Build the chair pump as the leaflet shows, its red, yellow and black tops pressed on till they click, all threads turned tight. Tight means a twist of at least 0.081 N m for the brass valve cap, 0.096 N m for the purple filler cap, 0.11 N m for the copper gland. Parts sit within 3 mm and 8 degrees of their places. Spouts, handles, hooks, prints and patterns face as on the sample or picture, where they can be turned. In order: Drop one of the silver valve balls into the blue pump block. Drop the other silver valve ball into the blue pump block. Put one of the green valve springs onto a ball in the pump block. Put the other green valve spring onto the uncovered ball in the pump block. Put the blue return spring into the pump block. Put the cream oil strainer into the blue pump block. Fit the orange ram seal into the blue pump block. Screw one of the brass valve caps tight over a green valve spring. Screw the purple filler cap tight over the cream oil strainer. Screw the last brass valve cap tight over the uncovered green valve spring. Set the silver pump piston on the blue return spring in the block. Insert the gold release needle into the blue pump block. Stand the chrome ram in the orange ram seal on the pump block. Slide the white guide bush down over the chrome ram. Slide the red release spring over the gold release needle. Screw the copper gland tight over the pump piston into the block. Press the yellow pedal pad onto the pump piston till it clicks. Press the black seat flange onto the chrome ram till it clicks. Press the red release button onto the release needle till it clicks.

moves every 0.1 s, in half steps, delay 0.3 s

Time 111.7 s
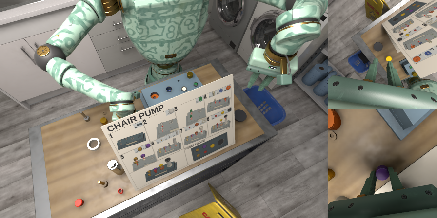C561 R464679325501600500599499490032e402611361 L570624336500600501407500536024e608588394

hold
Re504486498
hold
hold
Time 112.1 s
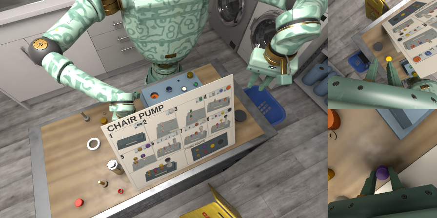C561 R464678325501600500599499490032e404601359 L570624336500600501407500536024e608588394

hold
R500496502
R500480506500494500500
R504460512500486500500
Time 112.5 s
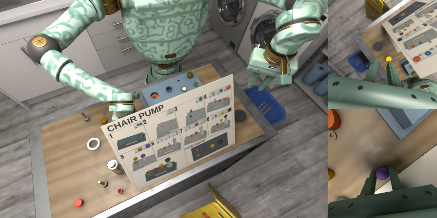C561 R464678325501600500599499490032e404600359 L570624336500600501407500536024e608587394

R515444531500474500500
R526438553500460502500
R537442567500448502500
R543448574502440500500
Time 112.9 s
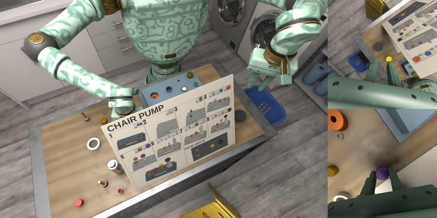C561 R465673327501600500600499498032e403598360 L570624336500600501407500536024e608587394

R551456576502436500500
R563464572502432500500
R575478563502430500500
R584490555500432500500
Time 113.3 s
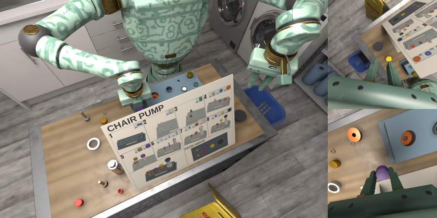C561 R473660341501600500593500538032e403592360 L570624336500600501407500536024e608587394

R588496549500434500500e585502471
R590498547500436500500e593500476
R592496542502440498500
R590498540502446498500
